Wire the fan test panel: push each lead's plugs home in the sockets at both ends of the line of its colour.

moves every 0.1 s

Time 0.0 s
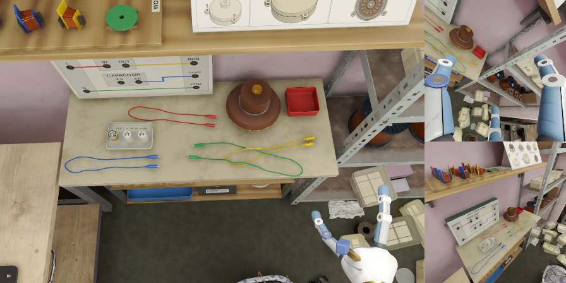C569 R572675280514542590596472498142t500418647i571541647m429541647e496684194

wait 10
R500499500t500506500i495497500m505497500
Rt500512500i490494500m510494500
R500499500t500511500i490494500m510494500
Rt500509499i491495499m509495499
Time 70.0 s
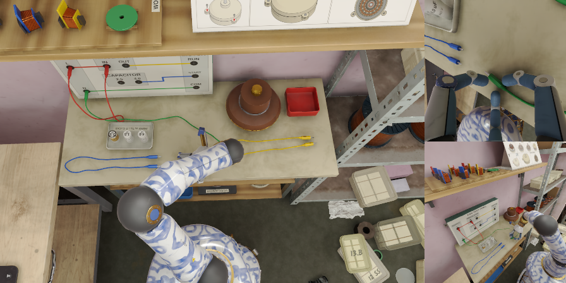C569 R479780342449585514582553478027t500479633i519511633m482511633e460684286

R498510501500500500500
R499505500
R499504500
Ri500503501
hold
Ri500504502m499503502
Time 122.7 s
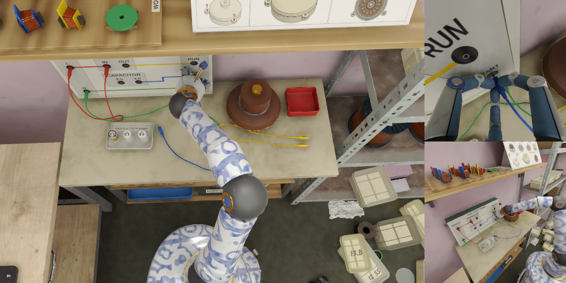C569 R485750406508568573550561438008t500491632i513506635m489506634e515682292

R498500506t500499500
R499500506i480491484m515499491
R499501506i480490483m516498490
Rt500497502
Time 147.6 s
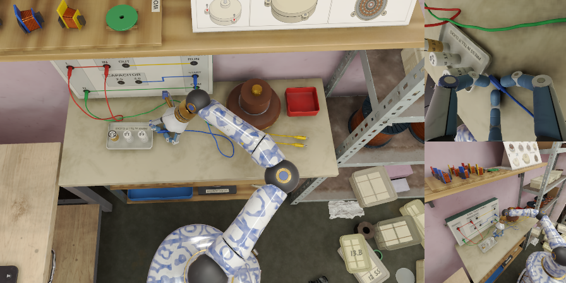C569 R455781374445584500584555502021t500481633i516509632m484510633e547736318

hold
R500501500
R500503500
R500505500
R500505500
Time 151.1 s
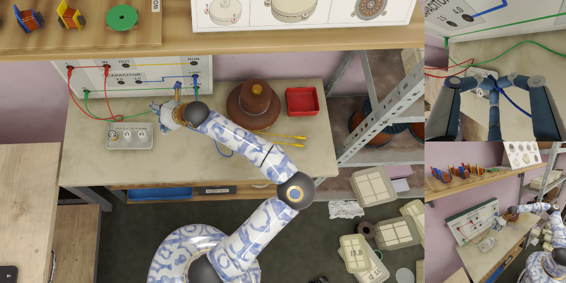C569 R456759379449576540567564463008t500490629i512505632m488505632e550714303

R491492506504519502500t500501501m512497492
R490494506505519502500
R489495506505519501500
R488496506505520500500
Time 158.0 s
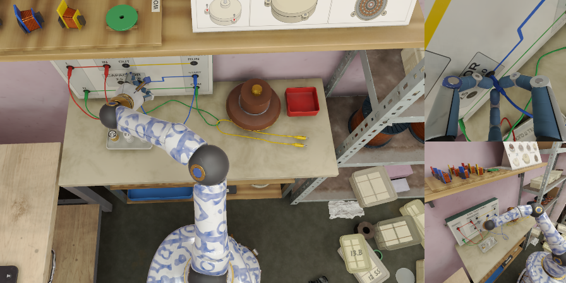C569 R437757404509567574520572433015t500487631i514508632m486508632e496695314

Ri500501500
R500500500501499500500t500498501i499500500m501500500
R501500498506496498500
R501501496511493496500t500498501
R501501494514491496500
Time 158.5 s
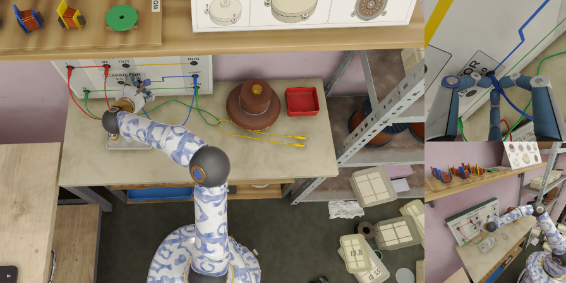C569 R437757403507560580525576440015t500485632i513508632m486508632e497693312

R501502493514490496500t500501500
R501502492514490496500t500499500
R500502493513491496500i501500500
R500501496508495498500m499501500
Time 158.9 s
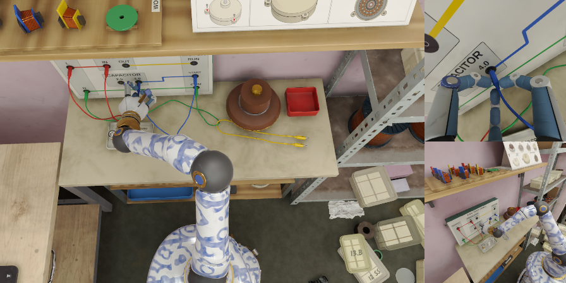C569 R437758401498543590537584461015t500484632i513508632m486508632e498690308

Ri501500501m499501501
hold
hold
Rt500503500i497499500m503498500
Rt500505500i496498500m504497500
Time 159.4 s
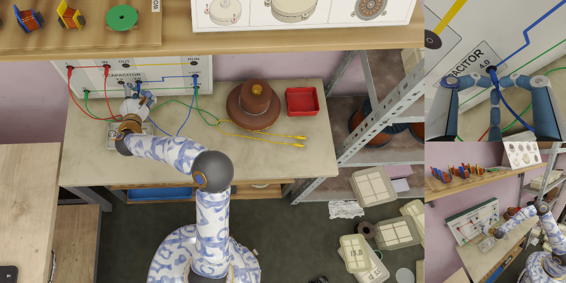C569 R437758401497541591538585463016t500484632i514508633m486508633e499690308

Ri496497500m504497500
Rt500502500i498499500m502499500
Rt500502498i496497497m505498497
Rt500502500i498499500m502499500
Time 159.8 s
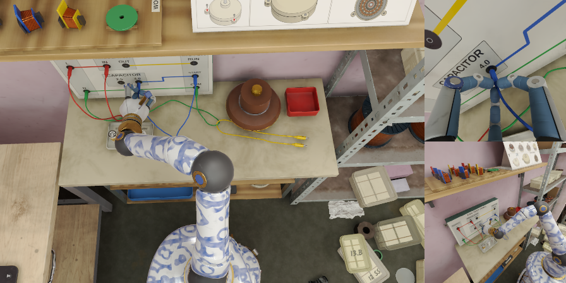C569 R437758401497541591538585463007t500488632i510506632m490506632e499690308

Rt500503499i495497497m505497497
Rt500506497i490495493m510495493
Rt500508495i487493490m513493490
R500500503t500506496i488494492m511494492
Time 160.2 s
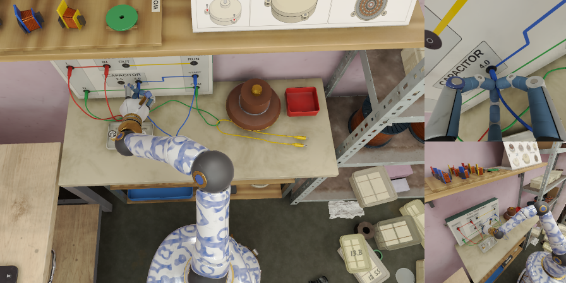C569 R437758401498541591538585463003t500491631i509505632m491504632e499690308

R500500505t500505497i490495493m510496493
R500500508t500504498i491495495m508497495
R500501510t500503498i492496495m507497495
R500501512t500503499i493496496m507497496
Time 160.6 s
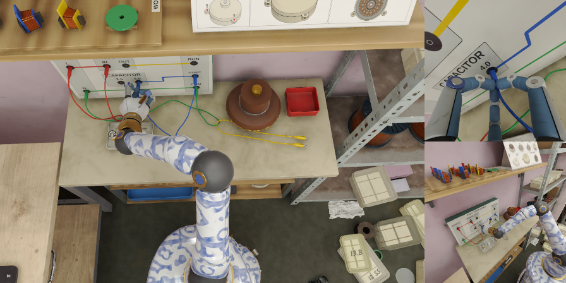C569 R437758402498541591538585463003t500492630i509505632m491504632e498690309

R500501513t500502499
R500500513t500501500i494496498m506498497
R500501514t500501500i494495497m507497496
R500501514t500499502i496495500m505498498
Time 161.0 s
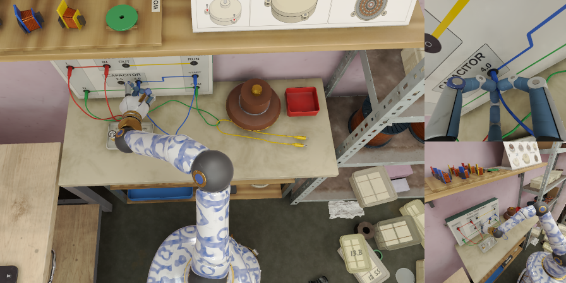C569 R437757403497541591538585463004t500493629i509508630m490505631e498691310

R500501512t500499502i496495500
R501501506
R501501501
R501501501
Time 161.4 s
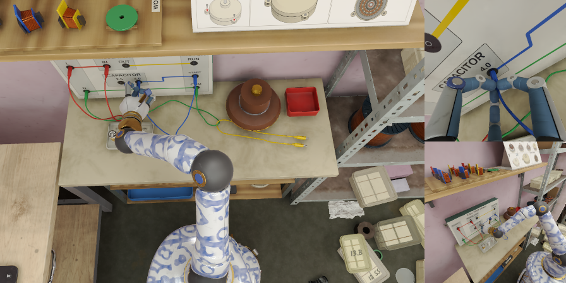C569 R437757402498541591538585463004t500492630i509506631m490504632e498691309

R501501502i496496498m506498497
Rt500501500i495496498m507498497
Ri494496497m508497496
Rt500502499i493495496m508497495
Rt500503498m509497494
hold
R500500502t500499499i497497497m505499496
R500499499t500494501i503501500m498503499
R498493491t500490502i507503501m494506500
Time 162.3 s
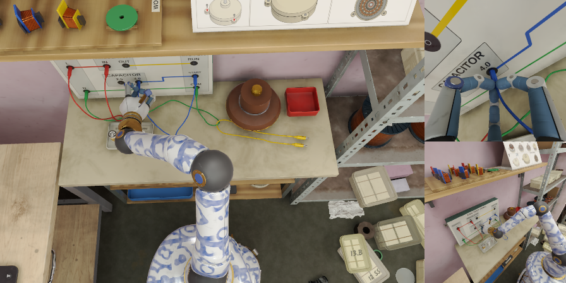C569 R437757402498541591538585463007t500489631i510506631m489505632e498690309

R500486481i507504502m494506501
R510479473i506503501
R522477471499503500500i502502501e509474460
R535483472497508500500i501501500e507475458
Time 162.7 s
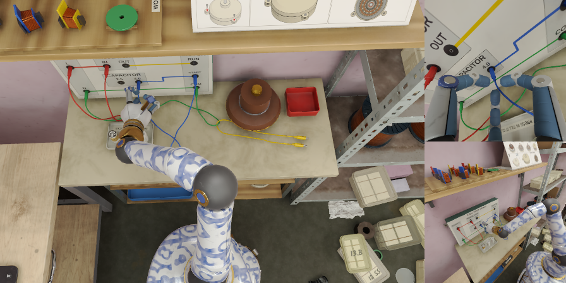C569 R442749391500541591537585462021t500482632i516509633m484509633e500682297

R541492474495513501500
R539498478494516502500
R536500481494518502500
R533502484494519502500
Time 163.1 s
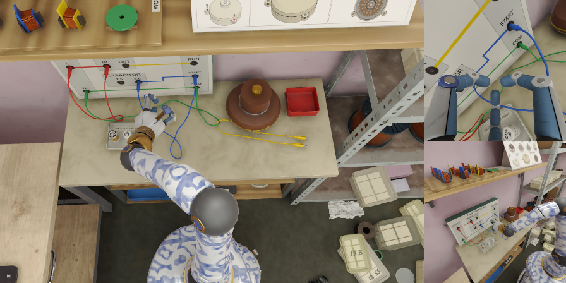C569 R458748381518548586524582449021t500482632i516510633m484509633e499675283

R533502484494519503500
R533502485495519504500
R533502485495519504500
R533502486495519504500
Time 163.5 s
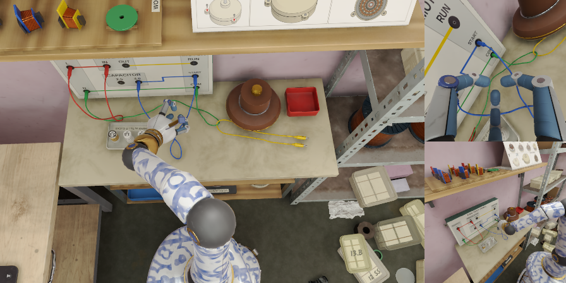C569 R472749375536555575505579439021t500482632i516510633m484509633e498673277

R533502487495519504500
R533503488496519505500e504500498
R532504488496519505500
R533503488497519505500
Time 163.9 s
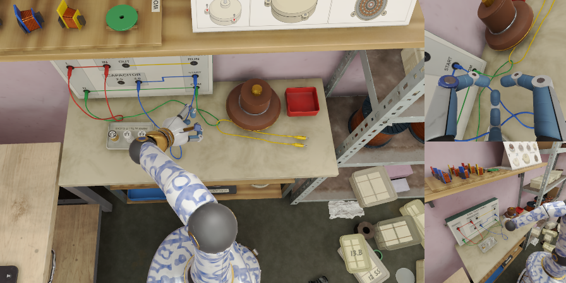C569 R486751369550562560482575437021t500482632i516510633m484509633e498672275

R532503489497519505500
R533503490497519505500
R533504491497518505500
R533504491498518506500
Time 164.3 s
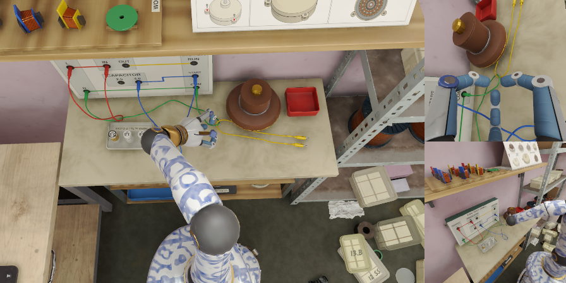C569 R498752364557568546463572441021t500482632i516510633m484509633e499672274

R534504491499519506500
R534504493499518505500
R533505494499518505500
R534505495500519506500
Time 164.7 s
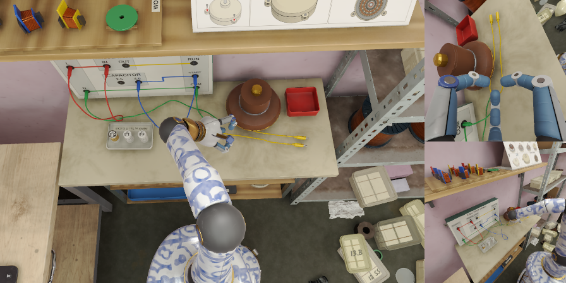C569 R514755360561574527440566455021t500482632i516510633m484509633e502673275

R533505496501518506500e515504508
R534505497501518505500
R534506497501518505500
R534506499501518506500
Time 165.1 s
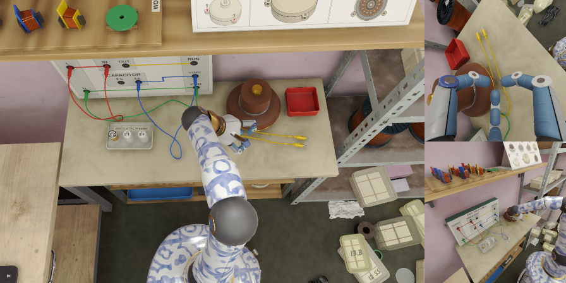C569 R528757358560579512425561473021t500482632i516510633m484509633e508674278

R534506499502518505500
R534506500502518505500
R534507501502518505500
R538508503503518505500
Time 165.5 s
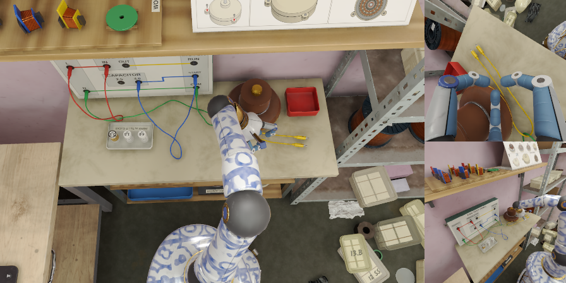C569 R541760358556583501417556493021t500482632i516510633m484509633e515678283

R541510504503517504500
R539510504502512503500e522512510
R532509504501507502500e519511507
R523508503501503500500e513507505
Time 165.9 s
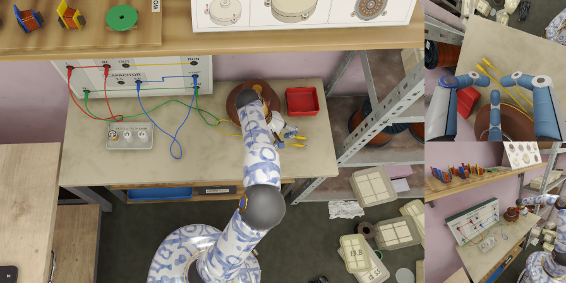C569 R556764359551586493415551510021t500482632i516510633m484509633e524682287

R514506502
R506504500
R502501500500500500500
hold
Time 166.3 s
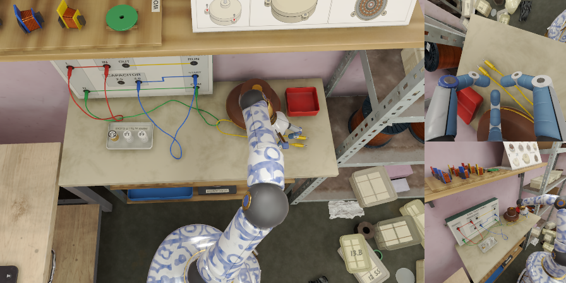C569 R560766359551586493415551512021t500482632i516510633m484509633e526683288

hold
hold
R507501500502501501500
R516503500503502502500
R523508499505503504500
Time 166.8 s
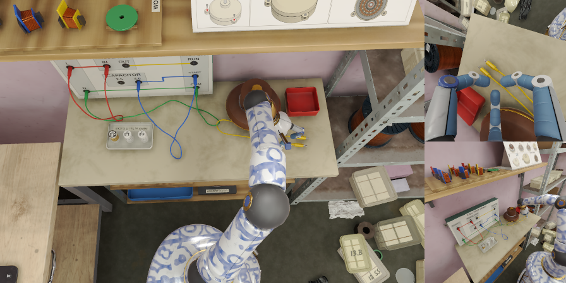C569 R563767359550587494415550514021t500482632i516510633m484509633e527684287

R525514499507503505500
R523521499507503504500
R518526499505503503500
R510524500
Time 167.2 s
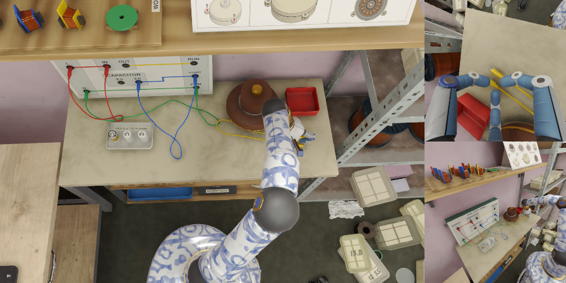C569 R572773359545589499413544521021t500482632i516510633m484509633e533686286

R505520500
R502514500
R501510499
R500505496500501500500
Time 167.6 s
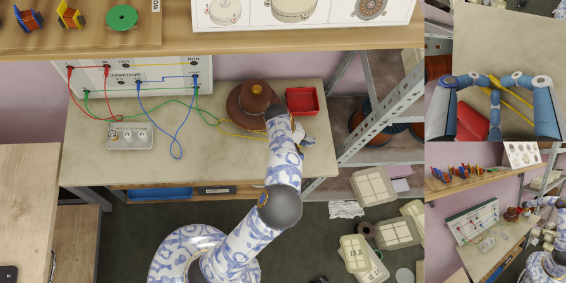C569 R574781359544590499413543522021t500482632i516510633m484509633e535688288

R499501492500504500500
R498500489499506499500
R498500489498506498500
R497500490495505497500
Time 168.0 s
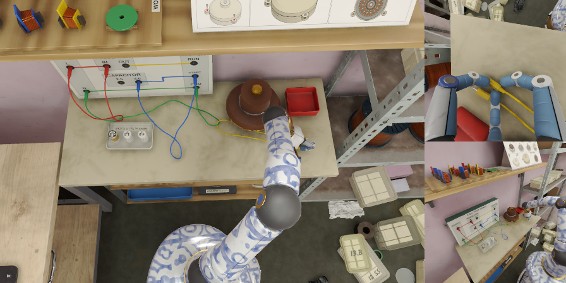C569 R573782355545589495415545528021t500482632i516509633m484509633e533687287

R498500491493504496500m500499500
R498502495493501496500
R499504499495499497500m501500500e504507508
R500505501497499499500e505507506
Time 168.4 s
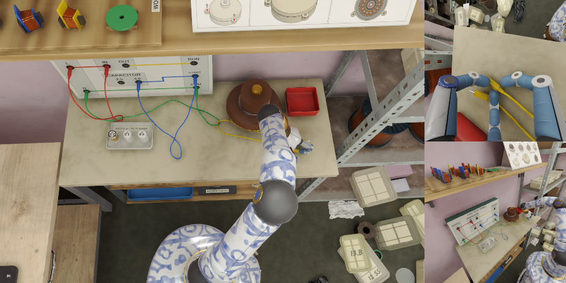C569 R572782353549586487418551526021t500482632i516509632m483507632e533688290

R501506501498500500500
hold
Rm501504502
Ri499502501m501505502
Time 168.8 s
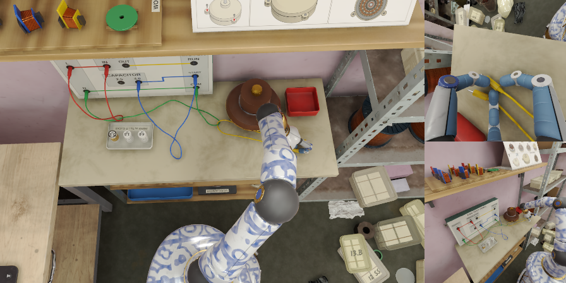C569 R572782353549586486418551525020t500482632i517508632m484506631e533689291

hold
Ri499503501m501506502
hold
Rm501507502
Rm501507502
Ri499503502m501507503
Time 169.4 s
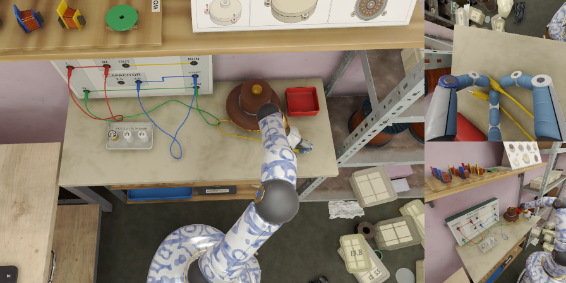C569 R572782353549586486418551525020t500482632i516508632m484507632e533689291

Rm501508503
Ri499503502
Ri499504501
Rm501508502
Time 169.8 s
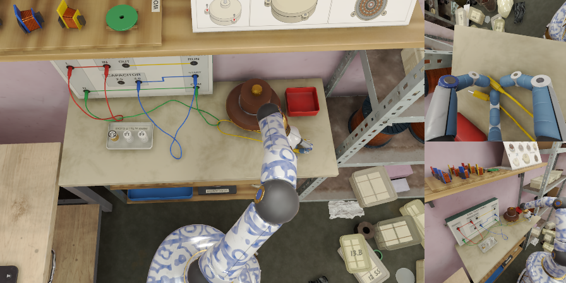C569 R572782353549586486418551526020t500482632i516508632m484508633e533689291

Rt500503500i497501501m504503501
Rt500505500i496498500m505499500
Ri496498500
Rt500502500i496498500m505499500
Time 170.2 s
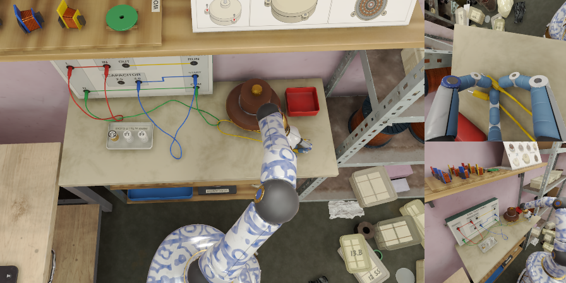C569 R572782353549586486418551525014t500485632i513507633m486506633e533689291

Rt500499501i498499500m501501500
Rt500502499i496498497m505499497
Rt500503499i496498497m506499497
hold
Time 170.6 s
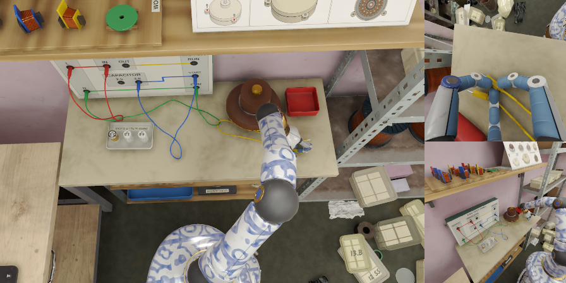C569 R572782353550586486418551525011t500486631i511506632m487505632e533689291

hold
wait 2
Ri495498497m506499497
hold
hold
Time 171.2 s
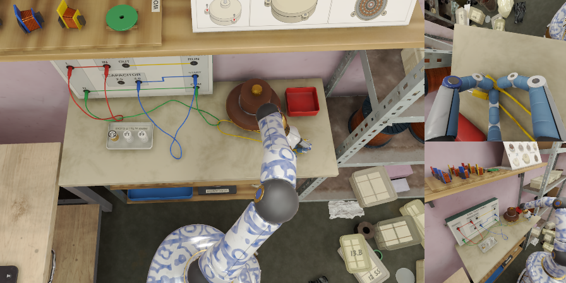C569 R572782353550586486418551525010t500488630i511506632m487505632e533689291

Rt500502500i494497496m508499496
hold
Rt500503500i493497495m509498495
Ri492496494m510498494
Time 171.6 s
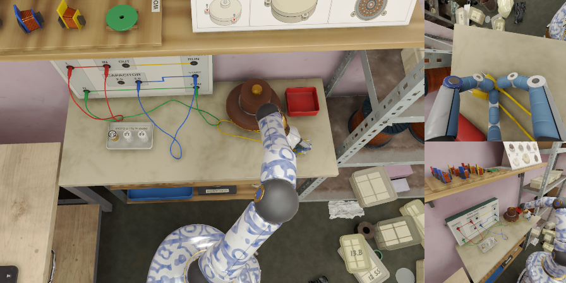C569 R572782353550586486418551525009t500489629i511505632m487504632e533689291

Rt500503500i491496493m511497494
hold
Ri489495492m512497493
hold
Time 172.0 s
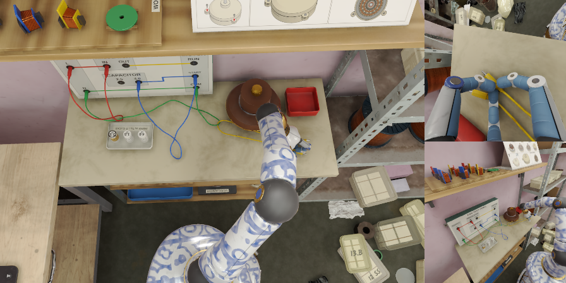C569 R572782353549586486418551525007t500492627i511505632m487503632e533689291

hold
hold
hold
hold
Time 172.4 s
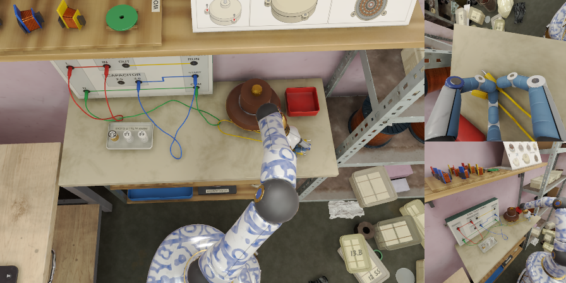C569 R572782353549586486418551525006t500492626i511505632m487503632e533689291

hold
hold
hold
hold
hold
